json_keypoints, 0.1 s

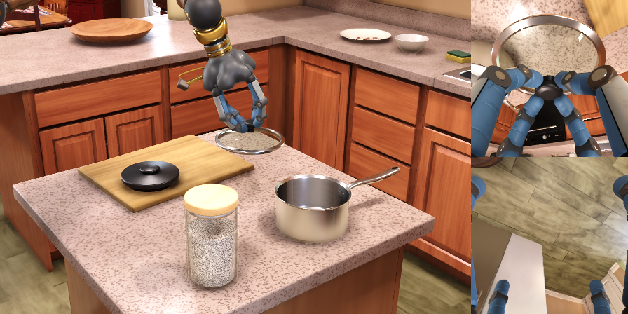R 564 -370 366, 9 5 -100, 77 -64 4, 195, tips 0 -110 179, 109 0 179, 0 109 179, -109 0 179. L 632 534 187, 29 21 -93, -95 18 -25, 29, tips 0 23 178, 24 -1 178, 0 -25 178, -24 -1 178. Camera 1319 -663 708, -47 78 -41, 86 52 0
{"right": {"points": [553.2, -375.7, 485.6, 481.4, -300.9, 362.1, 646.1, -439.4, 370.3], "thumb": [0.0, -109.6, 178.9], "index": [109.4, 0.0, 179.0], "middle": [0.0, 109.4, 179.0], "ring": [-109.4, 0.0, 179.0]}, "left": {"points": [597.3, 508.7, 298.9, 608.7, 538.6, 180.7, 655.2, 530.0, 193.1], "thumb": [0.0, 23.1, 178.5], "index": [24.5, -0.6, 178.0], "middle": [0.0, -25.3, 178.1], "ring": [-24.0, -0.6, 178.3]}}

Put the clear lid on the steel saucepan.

{"right": {"points": [553.0, -375.8, 485.9, 481.3, -300.9, 362.4, 646.1, -439.3, 370.6]}, "left": {"points": [645.1, 492.3, 303.5, 666.4, 519.7, 187.4, 698.1, 511.8, 196.3], "thumb": [0.0, -1.7, 163.5], "index": [-10.2, -0.5, 156.1], "middle": [0.3, 9.5, 155.2], "ring": [10.8, 1.3, 155.4]}}
